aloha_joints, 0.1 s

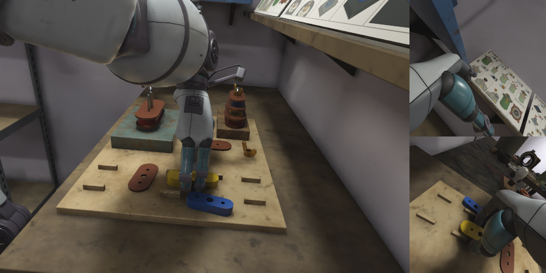R joints 81 20 -97 89 58 -111 162, 634 -58 35, 1 0 -100, 0 -100 0, 35, tips 21 28 153, 30 83 155, 6 83 155. L joints -18 39 16 125 64 11 54, 534 388 321, 73 -68 8, -62 -71 -34, 119, tips 21 13 152, 30 -130 154, 6 -130 154. Torso joints 541. Camera 651 -528 350, -1 90 -43, 100 5 7
[-0.314, 0.687, 0.283, 2.189, 1.111, 0.186, 0.942, 1.00, 0.021, 0.013, 0.152, 0.030, -0.130, 0.154, 0.006, -0.130, 0.154, 1.415, 0.342, -1.690, 1.549, 1.005, -1.943, 2.834, 0.29, 0.021, 0.028, 0.153, 0.030, 0.083, 0.155, 0.006, 0.083, 0.155, 0.541]

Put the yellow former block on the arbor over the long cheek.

[-0.314, 0.687, 0.284, 2.189, 1.112, 0.186, 0.942, 1.00, 0.021, 0.013, 0.152, 0.030, -0.130, 0.154, 0.006, -0.130, 0.154, 1.417, 0.343, -1.686, 1.553, 1.008, -1.946, 2.834, 0.27, 0.021, 0.027, 0.153, 0.030, 0.077, 0.155, 0.006, 0.082, 0.155, 0.541]
